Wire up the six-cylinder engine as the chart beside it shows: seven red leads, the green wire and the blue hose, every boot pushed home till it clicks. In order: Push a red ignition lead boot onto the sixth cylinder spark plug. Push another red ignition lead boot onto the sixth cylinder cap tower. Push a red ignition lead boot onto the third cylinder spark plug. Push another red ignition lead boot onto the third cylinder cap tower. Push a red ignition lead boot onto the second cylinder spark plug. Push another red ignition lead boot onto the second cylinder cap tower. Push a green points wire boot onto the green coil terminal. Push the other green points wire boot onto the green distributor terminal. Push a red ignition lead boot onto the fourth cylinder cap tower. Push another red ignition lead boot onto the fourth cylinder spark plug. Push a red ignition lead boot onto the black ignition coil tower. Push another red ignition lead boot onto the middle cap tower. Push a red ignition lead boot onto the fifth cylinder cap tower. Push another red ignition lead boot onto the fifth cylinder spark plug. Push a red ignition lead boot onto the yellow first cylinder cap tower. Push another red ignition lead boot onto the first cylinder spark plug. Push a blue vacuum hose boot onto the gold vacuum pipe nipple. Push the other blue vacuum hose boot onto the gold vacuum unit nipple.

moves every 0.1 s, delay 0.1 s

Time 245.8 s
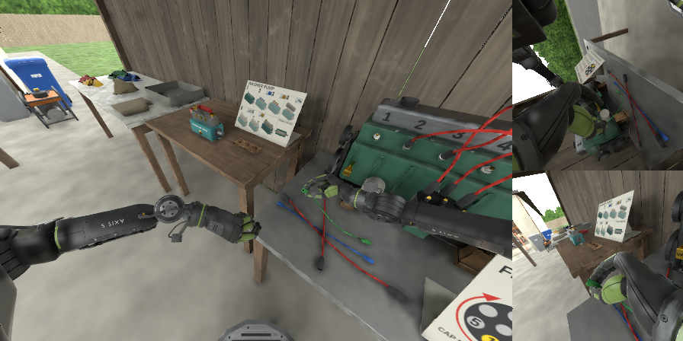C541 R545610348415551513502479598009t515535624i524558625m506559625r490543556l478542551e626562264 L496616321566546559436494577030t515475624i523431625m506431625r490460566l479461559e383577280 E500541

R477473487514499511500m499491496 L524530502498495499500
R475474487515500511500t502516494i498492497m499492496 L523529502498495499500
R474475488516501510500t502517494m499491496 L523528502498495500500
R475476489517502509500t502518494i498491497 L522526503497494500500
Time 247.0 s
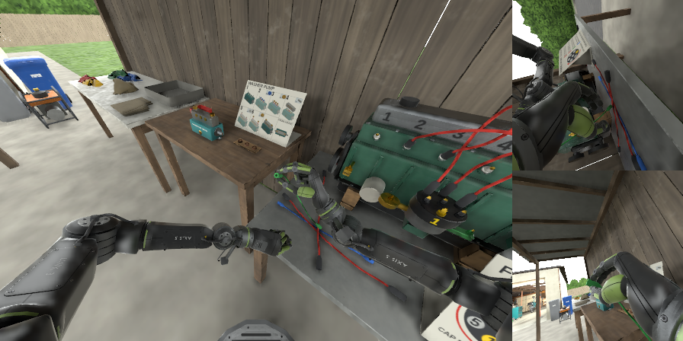C541 R519583338408503538521420556008t515535624i524558626m506559625r490543556l478542551e616595261 L521647327557550565424500565030t515475624i523431625m506431625r490460566l479461559e409590296 E500541

R506497498512502501500 L504503502e504510496
R525498499506501500500
R539499499 L500500499
R543498498
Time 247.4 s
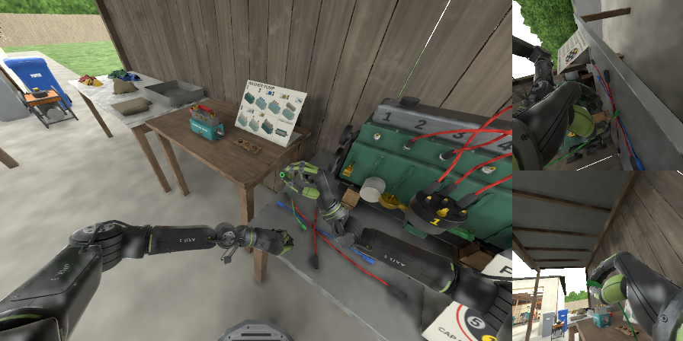C541 R525582338409497541522413544008t515535624i524558626m506559625r490543556l478542551e616595261 L523648328557550565424500565030t515475624i523431625m506431625r490460566l479461559e411595294 E500541

R541499499
R537500500
R532499499
R526499499
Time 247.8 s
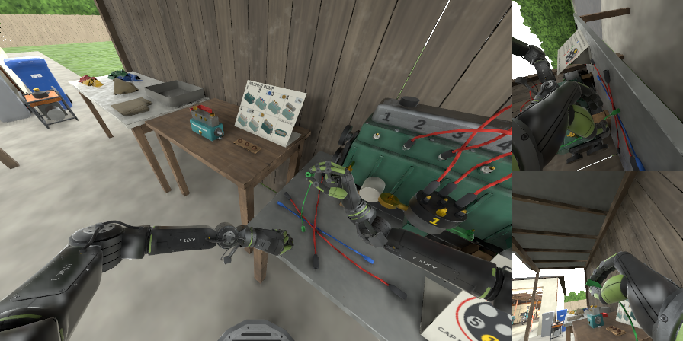C541 R542582337409498541522413544008t515535624i524558626m506559625r490543556l478542551e623585254 L523648328557550565424500565030t515475624i523431625m506431625r490460566l479461559e411595294 E500541

R519499499
R509499499
hold
hold
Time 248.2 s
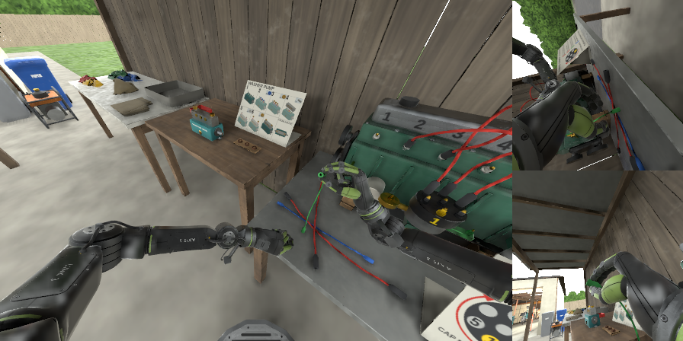C541 R549582337409498540522413545008t515535624i524558626m506559625r490543556l478542551e626581252 L523648328557550565424500565030t515475624i523431625m506431625r490460566l479461559e411595294 E500541

hold
hold
R497498499 L499499500
hold
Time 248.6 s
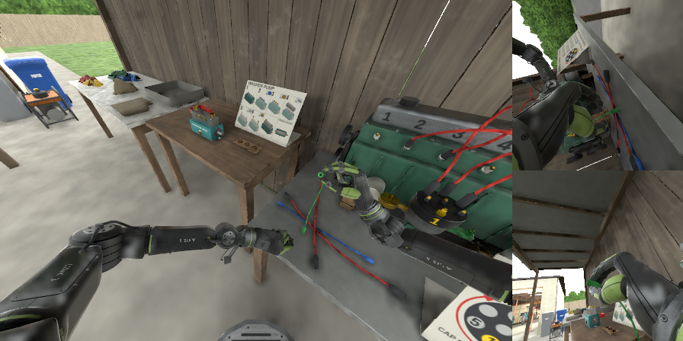C541 R549582337409498541522413544008t515535624i524558626m506559625r490543556l478542551e626581251 L523648328557550565424500565030t515475624i523431625m506431625r490460566l479461559e411595294 E500541

hold
L499498499
hold
hold
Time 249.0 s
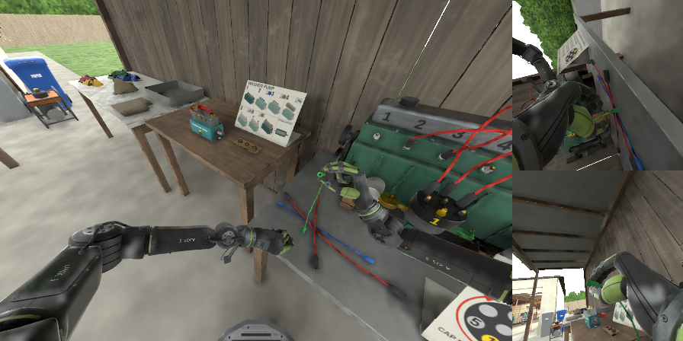C541 R549582337409497541522413544008t515535624i524558626m506559625r490543556l478542551e626581252 L522648328557550565424500565030t515475624i523431625m506431625r490460566l479461559e411595294 E500541

hold
hold
hold
hold
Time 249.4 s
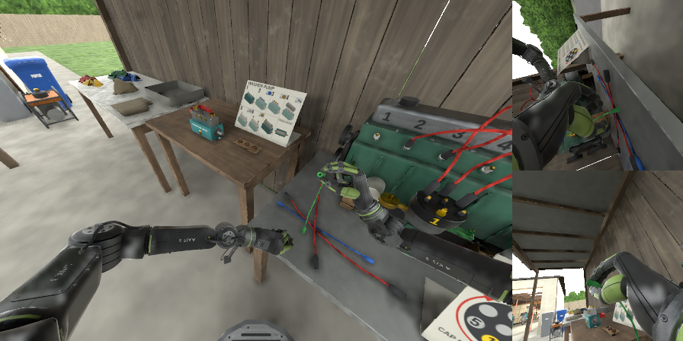C541 R549582337409497541522413544008t515535624i524558626m506559625r490543556l478542551e626581252 L522648328557550565424500565030t515475624i523431625m506431625r490460566l479461559e411595294 E500541

hold
hold
hold
hold
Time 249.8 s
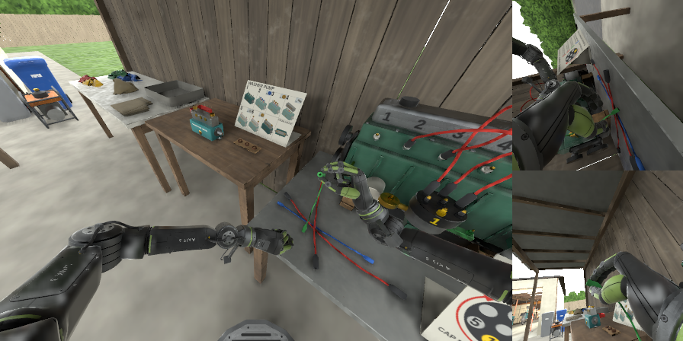C541 R549582337409498541522413544008t515535624i524558626m506559625r490543556l478542551e626581252 L522648328557550565424500565030t515475624i523431625m506431625r490460566l479461559e411595294 E500541

L506501504497500503500
L514502510493500506500
L527503517489501509500
L536505519487501511500
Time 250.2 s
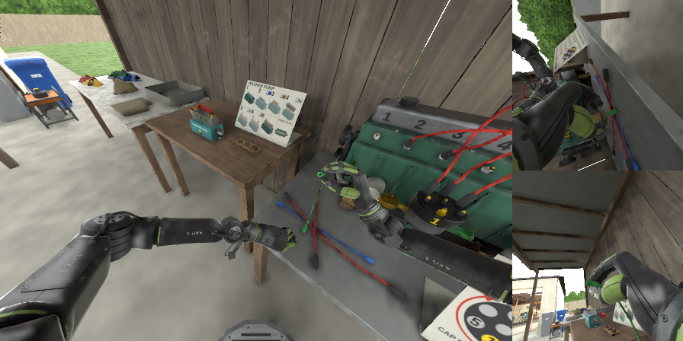C541 R549582337409498541522413544008t515535624i524558626m506559625r490543556l478542551e626581252 L527650331553558562424500566030t515475624i523431625m506431625r490460566l479461559e416592298 E500541

R499499499 L539504517488500511500
L534503512489499511500
L525502508492498508500
L515502505495498505500
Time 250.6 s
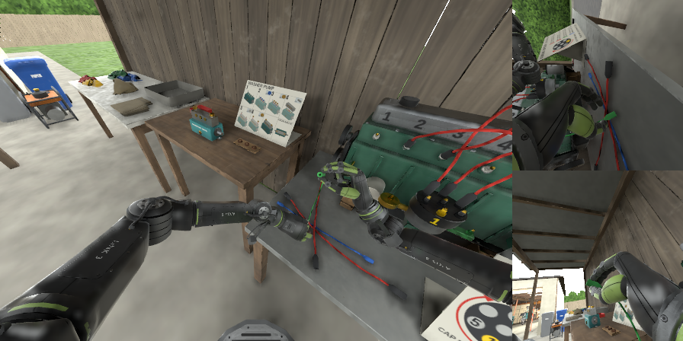C541 R549582337409497541522413544008t515535624i524558626m506559625r490543556l478542551e625581251 L542653337543576549424500566030t515475624i523431625m506431625r490460566l479461559e437587306 E500541

L506501502497499503500
hold
L499499499
hold
L499501500
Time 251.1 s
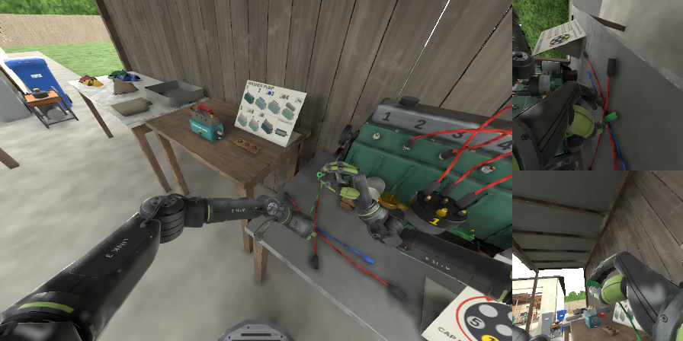C541 R548582337409498541522413544008t515535624i524558626m506559625r490543556l478542551e625581252 L545653338539579547424499565030t515475624i523431625m506431625r490460566l479461559e445586307 E500541

L503507505500500500500
L507514510499500501500
L508515510498500501500
L507514509498501501500
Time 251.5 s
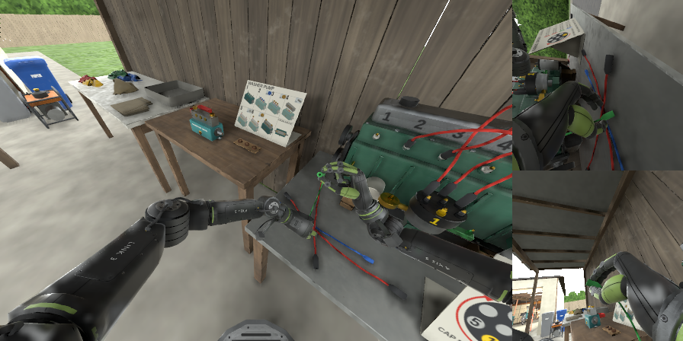C541 R549582337409498541522413544008t515535624i524558626m506559625r490543556l478542551e625581252 L546657341538580547424499565030t515475624i523431625m506431625r490460566l479461559e449589305 E500541

L505511507498501500500
L503507504
L501503502
hold
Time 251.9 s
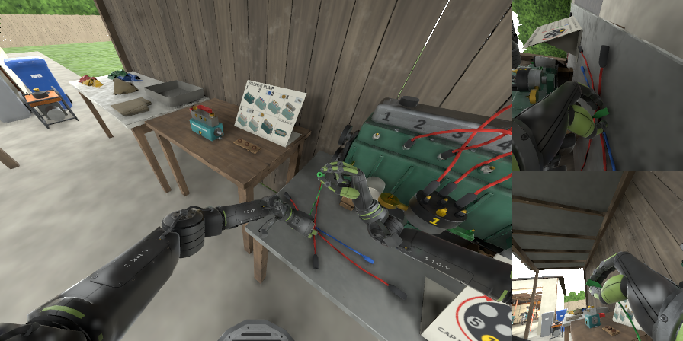C541 R548582337409497541522413544008t515535624i524558626m506559625r490543556l478542551e625581252 L549663344539581544424501565030t515475624i523431625m506431625r490460566l479461559e457594301 E500541

hold
Lt500496500i500504500m500505500
hold
Lt500496500i500504500m500505500
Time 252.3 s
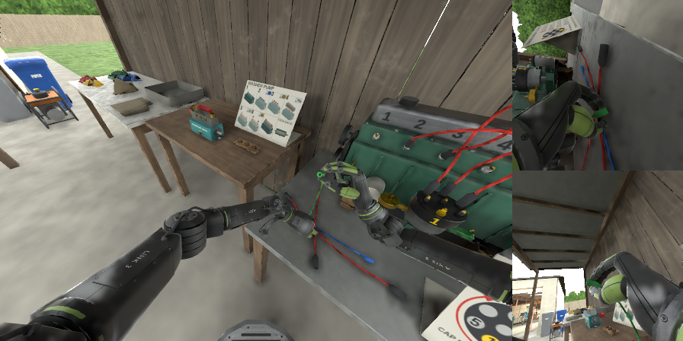C541 R548582337409498541522413544008t515535624i524558626m506559625r490543556l478542551e625581252 L549663344539581544424501565026t515474624i523433625m506433625r490460566l479461559e458594301 E500541

Lt500496500i500505500m500505500
Lm500505500
Lt500497500i500505500m500505500
Lt500497500i500505500m500505500
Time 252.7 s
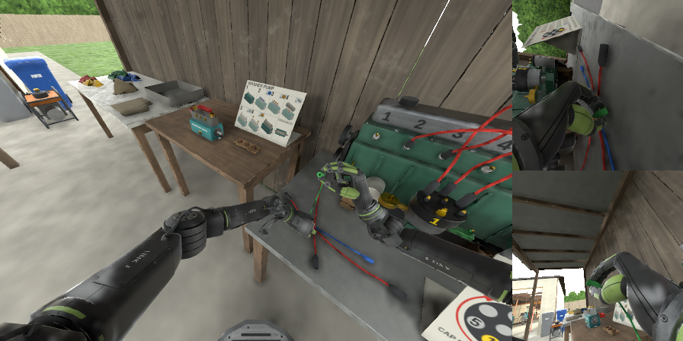C541 R548582337409497541522413544008t515535624i524558626m506559625r490543556l478542551e625581252 L549663344538581544424501565015t515469624i523438625m506440625r490460566l479461559e458594301 E500541

Lt500496500i500505500m500505500
Lt500501500i500501500m500503500
Lt500496499i500502499m500501499r500500499
Lt500495498r500500497l500500498
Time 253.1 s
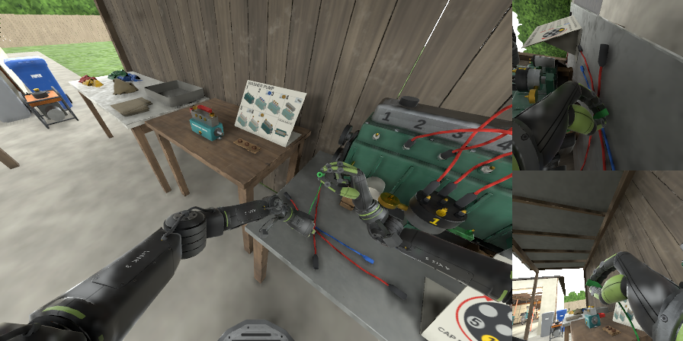C541 R548582337409497541522413544008t515535624i524558626m506559625r490543556l478542551e625581252 L549663344539581544424501565012t515469625i524441626m506443626r490460566l479461559e458594301 E500541

Lt500493498i500503499m500502499
Lr500500497l500500497
Lt501495499r500500498
Lr500499498l500499498
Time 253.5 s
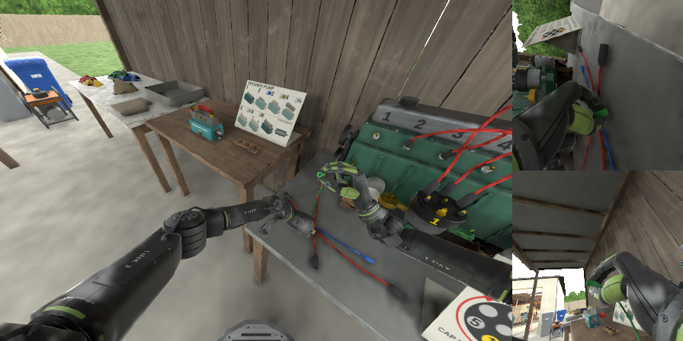C541 R548582337409497541522413544008t515535624i524558626m506559625r490543556l478542551e625581252 L549663344538581544424501565011t515468624i524442625m506442626r491460563l479461557e458594301 E500541

hold
hold
Rt502520492i498489495m499490495 L499498499t501489498i499505499m500505498r499499499
R499499499500500501500t502521492i498488495 L499497499t502482494i498508497m500509495r499499498l500500499
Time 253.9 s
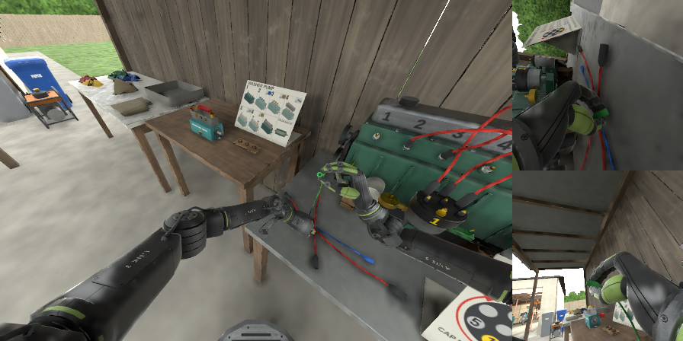C541 R548582337409497541522413544008t515535624i524558625m506559625r490543556l478542551e625581252 L549663344538581544424501565011t515468624i524442625m506443626r491459561l479460555e458594301 E500541

R499499499500498505500 L499496499t503477491i497511496m499512494r500500497l500499498
R499499500499496509500i498490496m500489495e495506508 L498495499501501500500r500499497
R499501500498494513500 L497492499502502500500t503478492i498512496r500499497l500499498
R499501500497492515500 L496490500502502500500l500499498
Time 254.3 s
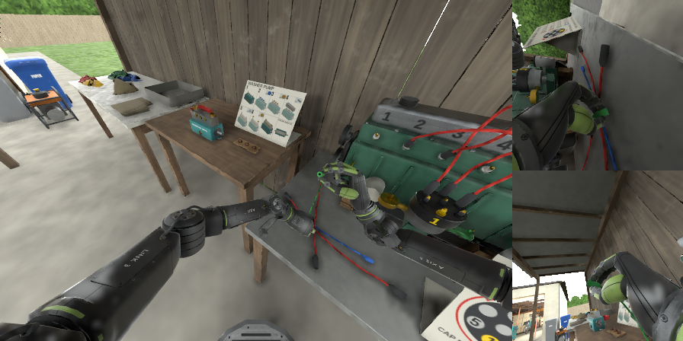C541 R549582337408489537528416546008t514535624i524557625m506559625r490543556l478542551e624583253 L549662344539581544425500566008t515466624i523442625m506444625r490458558l478459553e457593302 E500541

R499502500497491516500 L495488500502502500500r500499498
R500502500497492516500 L494488500502502499500
R499503500497492516500 L493487500502502499500
R499503500496491516500 L493487501502502499500
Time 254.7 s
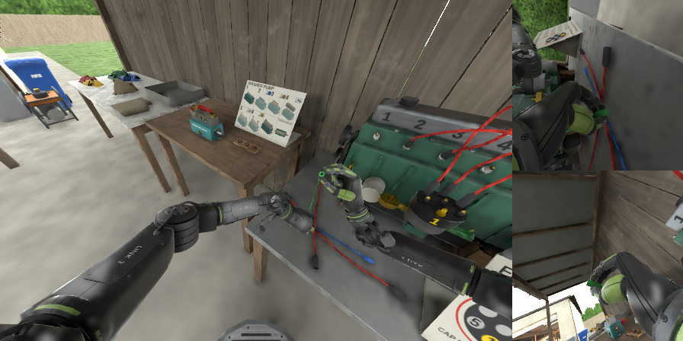C541 R549583337409468526541427554008t514535624i524557625m506559625r490543556l478542551e620589257 L547657344541579545427499568008t515466624i524442626m505444625r490457556l478458551e453591303 E500541

R499503501496491516500 L492487501502502499500
R499503501496491516500 L491487501502502499500
R499503500496491516500 L490485501502502500500
R499503500496491516500 L490485501502502500500
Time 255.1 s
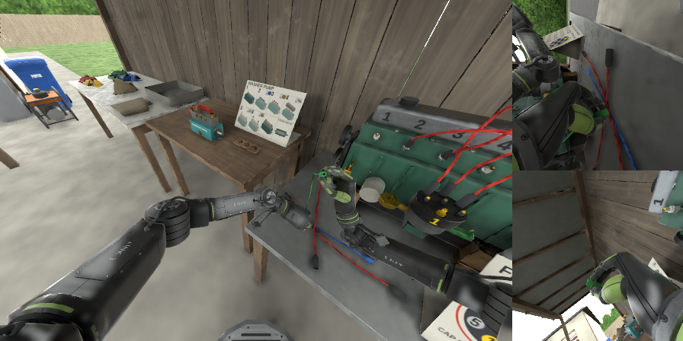C541 R549584338416448516549441565008t514535624i524557625m506559625r490543556l478542551e615596260 L544652345543577547429497570008t515466624i524442626m505444625r490457556l478458551e448589305 E500541

R499503500496491516500 L489486501502502499500
R498503500496491515500 L489486501502502499500
R498504500495491515500 L489485501502502499500
R498504500495490515500 L488485502502501499500
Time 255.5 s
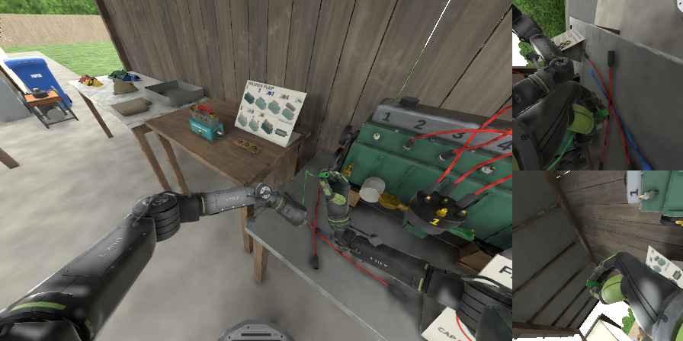C541 R550585338429430510551458575008t514535624i524557625m506559625r490543556l478542551e610601263 L540646346545576548431495572008t515466624i524442626m505444625r490457556l478458551e442585307 E500541

R498503500495490515500 L488485502502501499500
R497503500495490515500e491507505 L488484502502502499500
R497503500494490515500 L487484501501502498500
R497503500494490515500 L487484502502501498500
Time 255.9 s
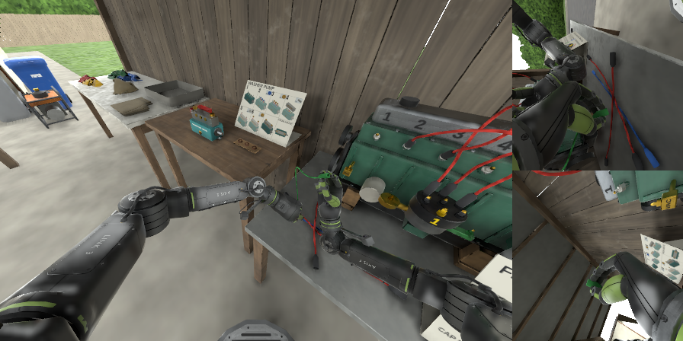C541 R550586338446416506547476585008t514535624i524557625m506559625r490543556l478542551e606605264 L535639347547574549432495574008t515466624i524442626m505444625r490457556l478458551e436582308 E500541

R497503500495490514500 L487485502502501499500
R497502500495490514500 L486485501502502499500
R497502500494490514500 L486484501502502499500
R496502500494490514500 L486484502502501498500
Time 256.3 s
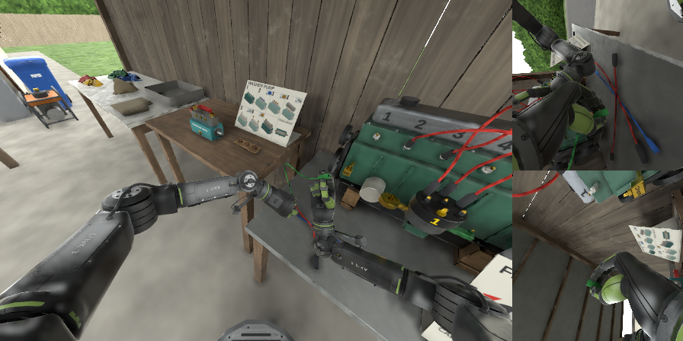C541 R550588339464407507537492593008t514535624i524557625m506559625r490543556l478542551e602608265 L529633349550571550434494575008t515466624i524442626m505444625r490457556l478458551e430580308 E500541

R496502500493490514500 L486483502502501498500
R496502499493490514500 L486484502502501498500
R496502499494489514500 L486483502t502478492i497513495m500510496l500500499
R496501500494489514500 L485484502502501499500
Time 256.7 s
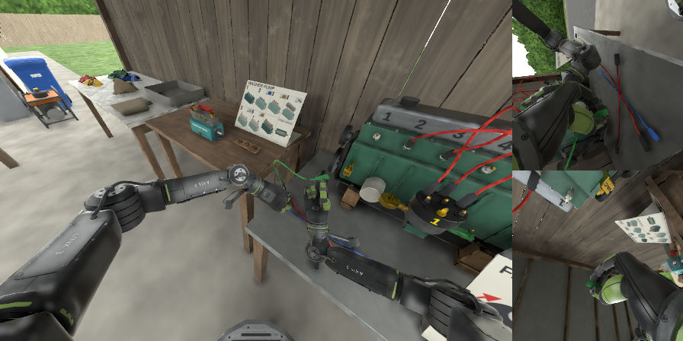C541 R550589339484402512522508597008t514535624i524557625m506559625r490543556l478542551e601610264 L524626350552568551435493575008t515466624i524442626m505444625r490457556l478458551e423577307 E500541

R496501500493489513500 L485484502502501498500
R496501500493490513500 L485484501502501498500
R496501499492490513500e501499500 L486483501502501498500
R495500499492489513500 L486483502502501498500
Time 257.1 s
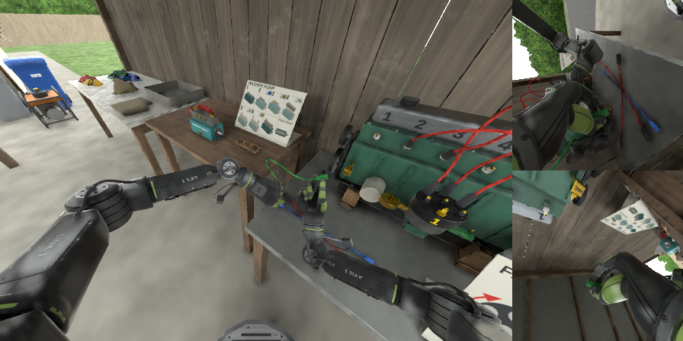C541 R549590340502402521503521598008t514535624i524557625m506559625r490543556l478542551e600611263 L518619351555565552436493576008t515466624i524443626m506444626r490457556l478458551e417575306 E500541

R495499500493489513500 L485484502502500498500
R495500500493489513500 L485484501502500498500
R495499500492490513500 L485484501502501497500
R495499500492490513500 L485484502502500497500
